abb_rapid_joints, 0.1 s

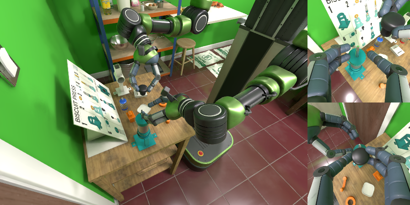R joints -2 11 94 59 -106 40, 569 -36 308, 43 56 -71, 80 -61 0, 22, tips 0 -19 144, 12 22 146, -12 19 146. L joints 0 10 80 65 -97 19, 587 28 257, 51 -67 -54, -79 -61 0, 34, tips 0 26 145, 12 -25 146, -12 -25 146. Torso joints 816. Base. Camera 743 302 662, -36 -55 -76, -85 53 1
T_ROB_R: MoveAbsJ [-2.2,10.7,94.1,59.3,-106.5,39.6], vmax, fine, tool0;
T_ROB_R: g_MoveTo 22.4;
T_ROB_R: Set_thumb [0.0,-19.0,144.2];
T_ROB_R: Set_index [11.5,21.9,146.3];
T_ROB_R: Set_middle [-11.5,19.1,145.8];
T_ROB_L: MoveAbsJ [-0.1,10.3,79.7,65.3,-96.7,19.4], vmax, fine, tool0;
T_ROB_L: g_MoveTo 33.9;
T_ROB_L: Set_thumb [0.0,26.1,145.2];
T_ROB_L: Set_index [11.5,-24.9,146.3];
T_ROB_L: Set_middle [-11.5,-24.9,146.3];
Set_torso [816.1];
Set_base [0.0,0.0,0.0];

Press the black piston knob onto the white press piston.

T_ROB_R: g_MoveTo 7.6;
T_ROB_R: Set_thumb [0.0,13.2,127.1];
T_ROB_R: Set_index [11.5,-11.9,129.5];
T_ROB_R: Set_middle [-11.5,-8.7,132.9];
T_ROB_L: MoveAbsJ [-1.3,12.5,72.6,65.0,-93.6,15.4], vmax, fine, tool0;
T_ROB_L: g_MoveTo 27.2;
T_ROB_L: Set_thumb [0.0,22.2,145.2];
T_ROB_L: Set_index [11.5,-21.0,146.3];
T_ROB_L: Set_middle [-11.5,-21.0,146.3];
Set_base [0.1,-0.1,0.0];
